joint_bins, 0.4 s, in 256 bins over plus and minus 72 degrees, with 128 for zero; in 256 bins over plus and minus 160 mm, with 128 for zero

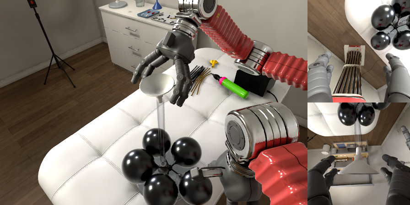R joints 83 54 -39 87 -86 89 78, 600 -314 439, 49 51 -71, -70 71 3, 115, tips 19 -65 147, 18 65 147, -18 65 147, -18 -66 147. L joints 104 2 -84 80 -79 98 -10, 463 -90 293, 0 0 -100, 0 -100 0, 126, tips 18 74 147, 18 -74 147, -18 -74 147, -18 74 147. Torso joints 492. Camera 612 93 759, 0 -75 -67, -100 5 -5

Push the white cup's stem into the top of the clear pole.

145 115 115 112 120 152 125 232 128 128 128 128 128 128 128 128 128 128 128 128 128 128 128 128 128 128 128 255 128 128 128 128 128 128 128 128 128 128 128 128 128
